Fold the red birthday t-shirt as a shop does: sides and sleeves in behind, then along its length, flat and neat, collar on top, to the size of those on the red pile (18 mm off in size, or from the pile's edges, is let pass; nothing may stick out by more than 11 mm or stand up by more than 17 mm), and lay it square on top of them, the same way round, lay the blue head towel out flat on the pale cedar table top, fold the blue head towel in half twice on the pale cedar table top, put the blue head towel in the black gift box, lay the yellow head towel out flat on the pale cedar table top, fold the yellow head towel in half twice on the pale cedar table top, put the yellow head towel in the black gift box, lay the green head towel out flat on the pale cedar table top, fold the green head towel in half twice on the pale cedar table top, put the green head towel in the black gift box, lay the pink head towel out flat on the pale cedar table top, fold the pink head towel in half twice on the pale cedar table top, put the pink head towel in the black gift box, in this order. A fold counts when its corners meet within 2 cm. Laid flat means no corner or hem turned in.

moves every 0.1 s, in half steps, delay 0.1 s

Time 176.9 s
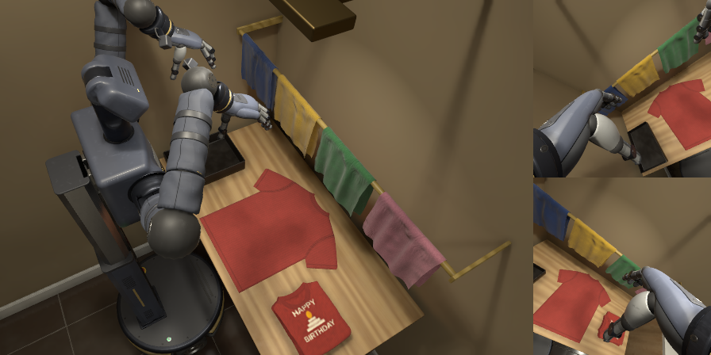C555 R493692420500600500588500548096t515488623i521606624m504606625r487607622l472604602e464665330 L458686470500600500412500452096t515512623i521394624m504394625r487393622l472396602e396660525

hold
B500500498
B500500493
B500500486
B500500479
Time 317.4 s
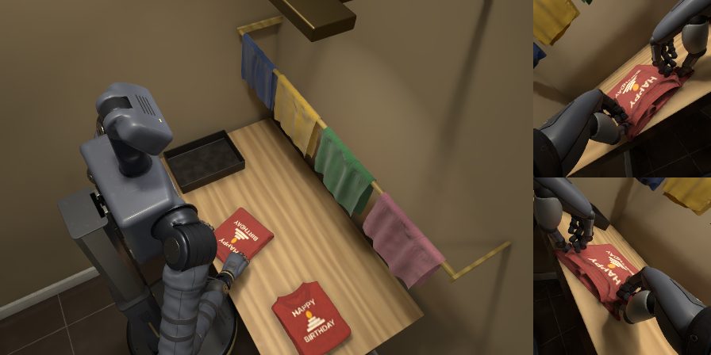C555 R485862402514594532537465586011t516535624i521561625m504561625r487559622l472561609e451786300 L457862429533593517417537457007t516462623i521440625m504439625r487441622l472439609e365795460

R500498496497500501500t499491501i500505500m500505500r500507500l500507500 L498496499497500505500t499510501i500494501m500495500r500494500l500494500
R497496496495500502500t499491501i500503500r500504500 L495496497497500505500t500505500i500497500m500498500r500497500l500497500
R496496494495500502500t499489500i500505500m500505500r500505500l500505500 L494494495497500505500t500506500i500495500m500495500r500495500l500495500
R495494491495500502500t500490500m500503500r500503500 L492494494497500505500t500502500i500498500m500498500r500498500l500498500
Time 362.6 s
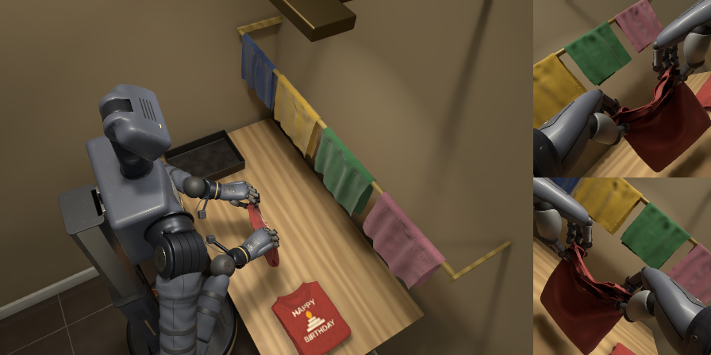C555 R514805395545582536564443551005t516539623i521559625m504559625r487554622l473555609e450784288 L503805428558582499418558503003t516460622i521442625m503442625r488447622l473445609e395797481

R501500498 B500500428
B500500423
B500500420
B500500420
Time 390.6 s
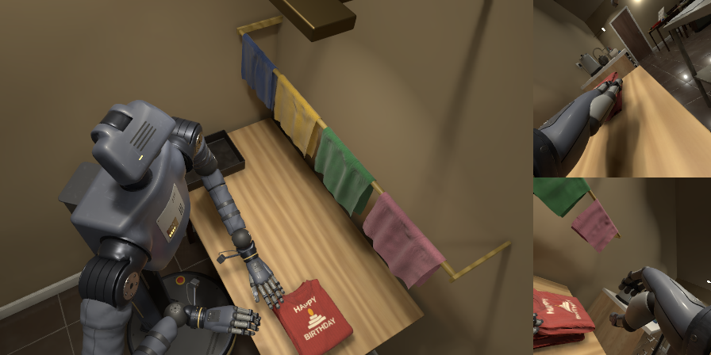C555 R500810333581558490557418493047t515516624i521578625m504578625r488579622l472581609e412779270 L511866375522590462454544577030t556396574i527356597m504346602r482355598l460379588e456797474

L501508498
L500506500
L500506500
L500506500l500501501
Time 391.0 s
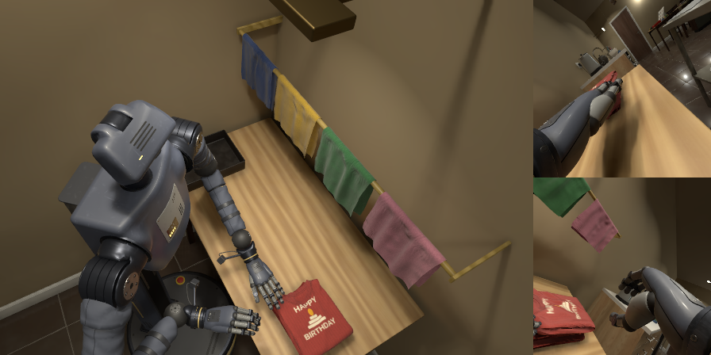C555 R500810333581558490557418493047t515516624i521578625m504578625r488579622l472581609e412779270 L511868375522590462454544577030t556396574i527356597m504346602r482355598l460379588e456798473

L500504500l500498497
L498504499
hold
L500504500
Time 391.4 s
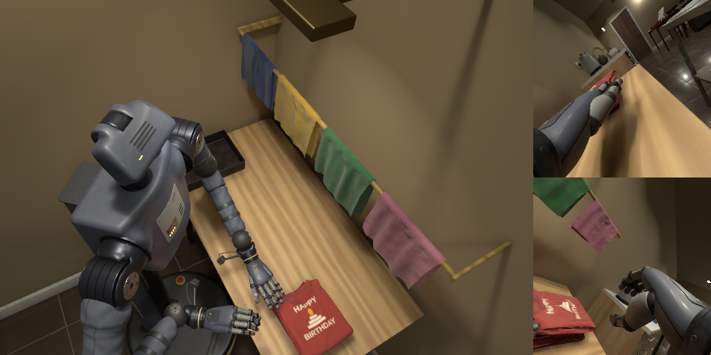C555 R500810333581558490557418493047t515516624i521578625m504578625r488579622l472581609e412779270 L511868375522590462454544577030t556396574i527356597m504346602r482355598l461380588e456798473

L500506500
L500506500
L500504500
hold
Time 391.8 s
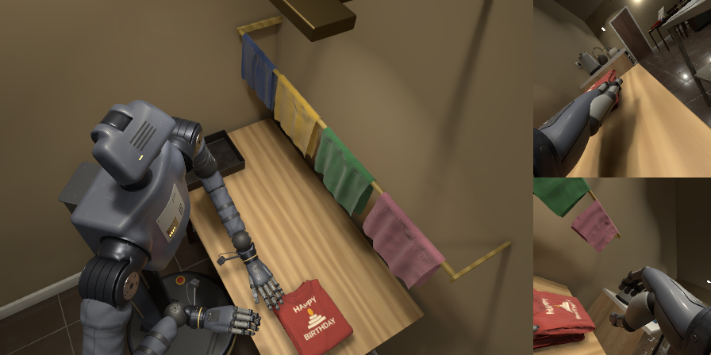C555 R500810333581558490557418493047t515516624i521578625m504578625r488579622l472581609e412779270 L511869375522590462454544577030t556396574i527356597m504346602r482355597l461379588e456798472

L500502500
hold
hold
Lm500501501
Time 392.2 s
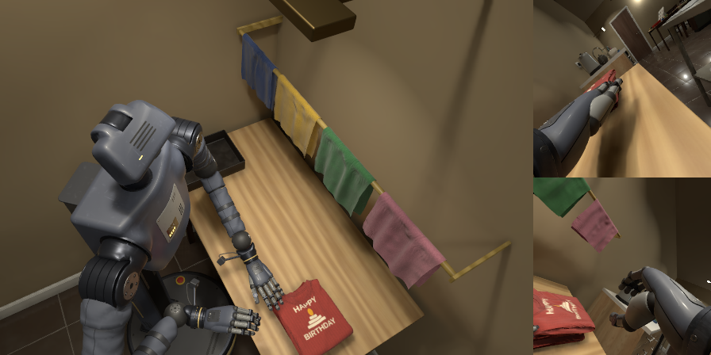C555 R500810333581558490557418493047t515516624i521578625m504578625r488579622l472581609e412779270 L511870375523590462454544577030t556396574i527356597m504346602r482355597l461379588e456798472

L500494500
L498486499
L497474501
L499460502
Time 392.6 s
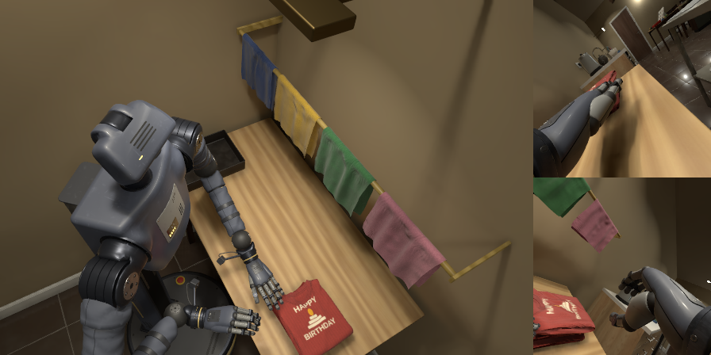C555 R500810333581558490557418493047t515516624i521578625m504578625r488579622l472581609e412779270 L511867375522590462454544577029t556396574i527356597m504347602r482355597l461379588e456798473

L502450501502500501500
L503444504
L507442508502500501500
L515442516504498502500l500501501
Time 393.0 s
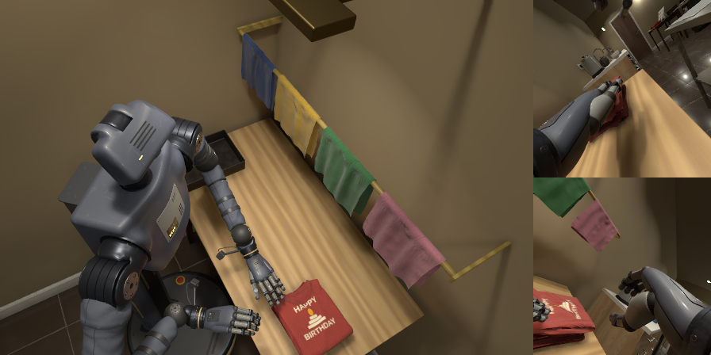C555 R500810333581558490557418493047t515516624i521578625m504578625r488579622l472581609e412779270 L511855375522590463454543578029t556396574i527356597m504347602r482355597l461379588e457795479

L524444520504496502500l499498497
L530446525503496504500
L538450533
L544452538504498502500
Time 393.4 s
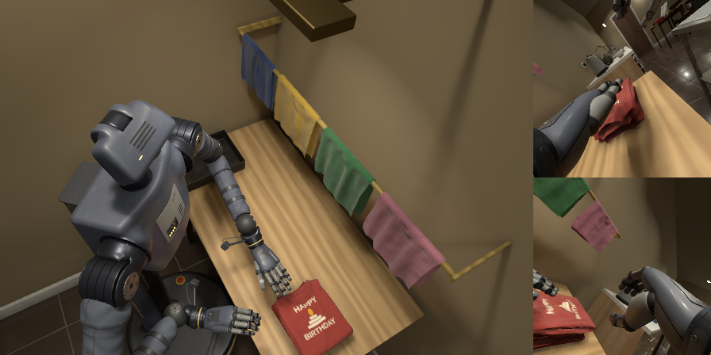C555 R500810333581558490557418493047t515516624i521578625m504578625r488579622l472581609e412779270 L516845380521592466451540577029t556396574i527356597m504347602r482355597l460380588e461791484

L545458541504498502500
L542466537504498502500
L536476532502498501500
L528482524
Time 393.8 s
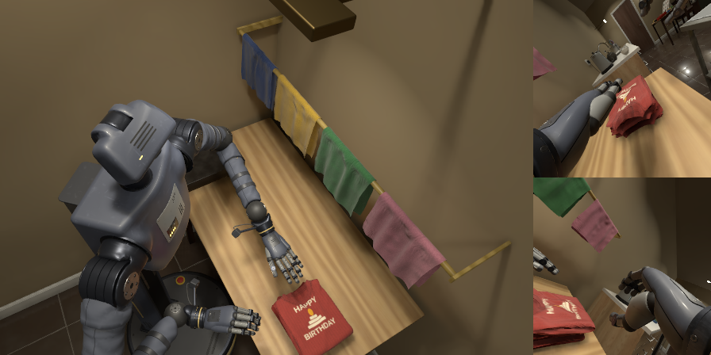C555 R500810333581558490557418493047t515516624i521578625m504578625r488579622l472581609e412779270 L526837388521593468450538578029t556396574i527356597m504347602r482355597l460379588e470783492

L517488515
L508496506
hold
L500500500
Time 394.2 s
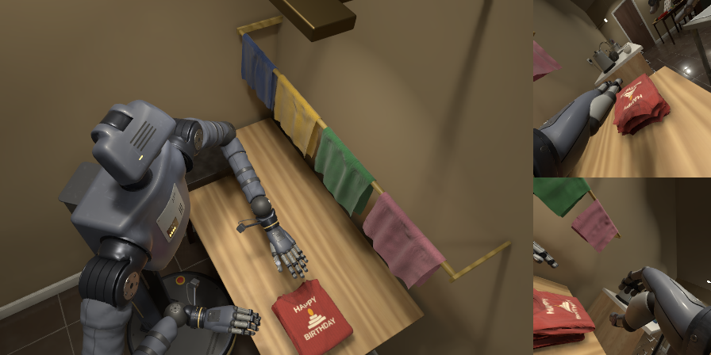C555 R500810333581558490557418493047t515516624i521578625m504578625r488579622l472581609e412779270 L529835391521593468449538577029t556396574i527356597m504347602r482355597l460379588e473779495

hold
Lt503502501i499502502l500500499
Lt519519512i498510511m500506506r501502502
Lt521547530i496522520m500519515r502511510l502501501
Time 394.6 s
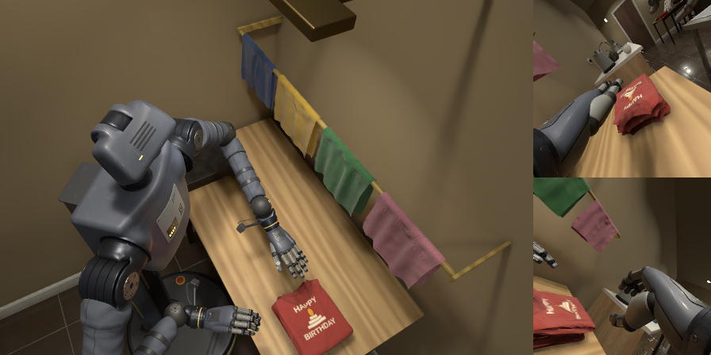C555 R500810333581558490557418493047t515516624i521578625m504578625r488579622l472581609e412779270 L529835391521593468449538578031t561400576i526359600m504348604r482356598l461381590e473779495

Lt500576545i495531523m500534520r503519515l505505505
Lt456590540i496523515m500535516r504524517l508507507
Lt442571521i498517508m500524508r503526514l508509507
Lt458541504m500514502r502519509l505506505
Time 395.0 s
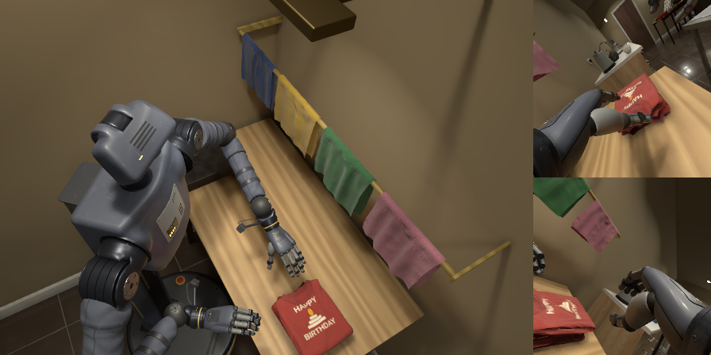C555 R500810333581558490557418493047t515516624i521578625m504578625r488579622l472581609e412779270 L529835391521593468449538578082t550483625i521388622m504384624r486378615l467388596e473779495

Lt483519497i500504502r501511504l503505503
Lt493508498l502504503
Lt494503499
B500500502
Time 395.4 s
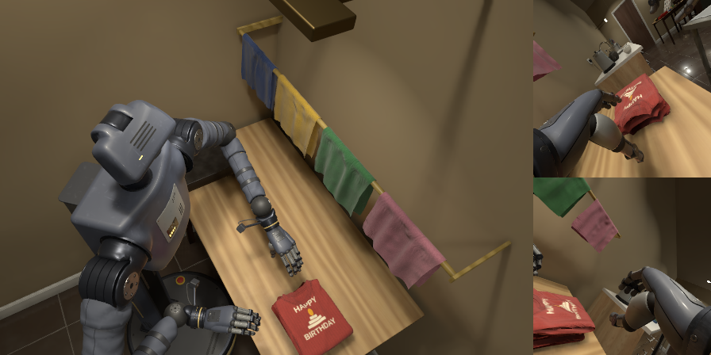C555 R500810333581558490557418493047t515516624i521578625m504578625r488579622l472581609e412779270 L529835391521593468449538578096t518512623i521394624m505393625r487393621l472396602e473779495

B500500507
B500500515
B500500525
L501500503 B500500534
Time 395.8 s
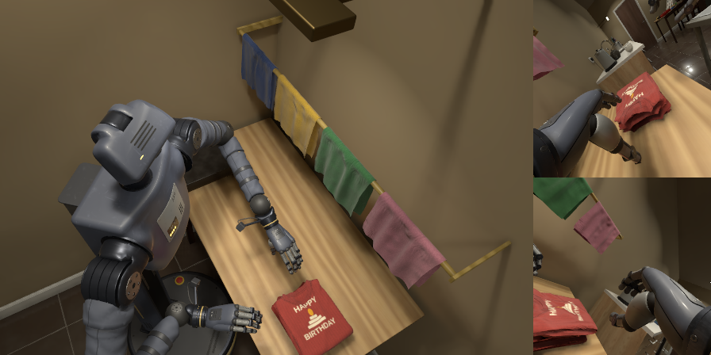C555 R502810336582558494557418495047t515516624i521578625m504578625r488579622l472581609e417779270 L529835396522593469446538575096t515512623i521394624m505393625r487393621l472395602e469779497

R501500503 B500500542
L499500502 B500500549
B500500555
L499500502 B500500562
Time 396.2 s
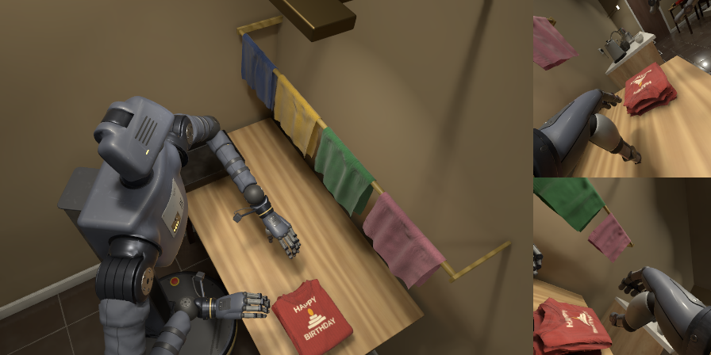C555 R509810349582558505557418504047t515516624i521578625m504578625r488579622l472581609e434779271 L527835411526593473436538567096t515512623i521394624m505393625r487393621l472395602e453779503

B500500568
L499500502500498500500 B500500573
B500500576
R499500502 B500500580
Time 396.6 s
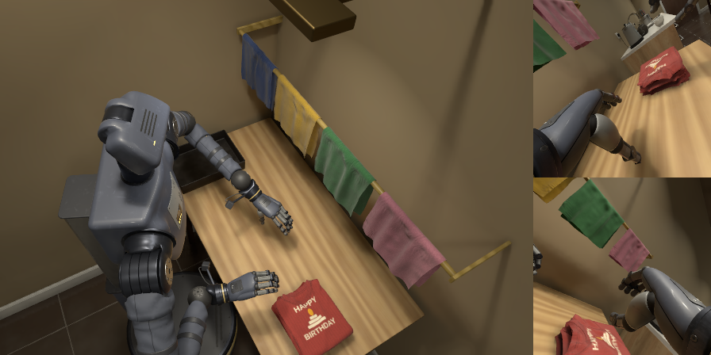C555 R516810369579558522555418516047t515516624i521578625m504578625r488579622l472581609e458779277 L519835434532593479423538551096t515512623i521394624m505393625r487393621l472395602e428779508

B500500582
B500500584
B500500584
B500500583
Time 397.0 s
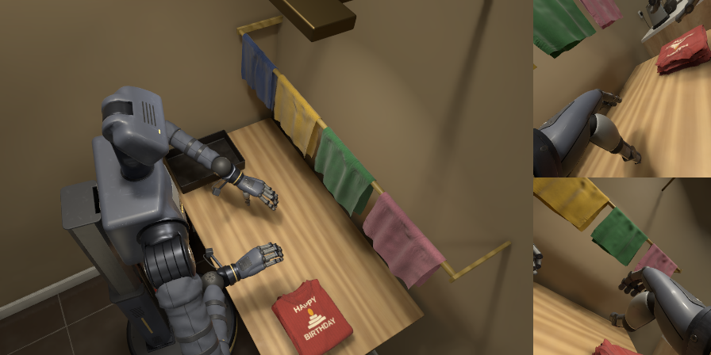C555 R517810394571558541550418529047t515516624i521578625m504578625r488579622l472581609e484779291 L505835458536593487413538531096t515512623i521394624m505393625r487393621l472395602e398779507

B500500582
B500500580
B500500576
B500500572
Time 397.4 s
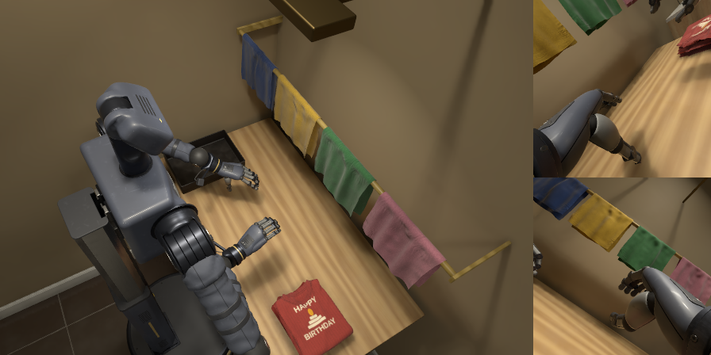C555 R514810415561558555543418539047t515516624i521578625m504578625r488579622l472581609e501779305 L489835475538593495408538512096t515512623i521394624m505393625r487393621l472395602e377779501

B500500567
B500500561
B500500554
B500500547
